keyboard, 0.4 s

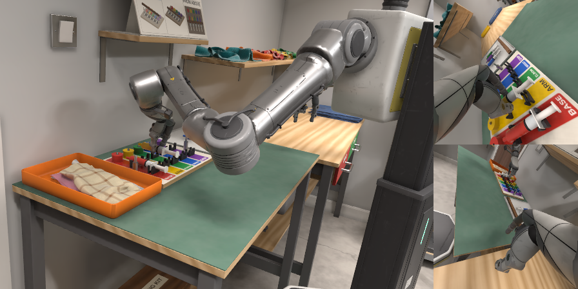R 401 304 1481, 0 100 0, -92 0 -40, 47, tips 12 8 134, 16 94 136, 7 47 81, -11 43 71. L -146 360 1078, -18 98 11, -45 1 -89, 8, tips 16 -33 134, 17 -67 136, 7 -48 70, -11 -46 62. Base. Camera 434, 3 29 96, 99 -11 0

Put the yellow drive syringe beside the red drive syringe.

L> a1 f12 s2 x8
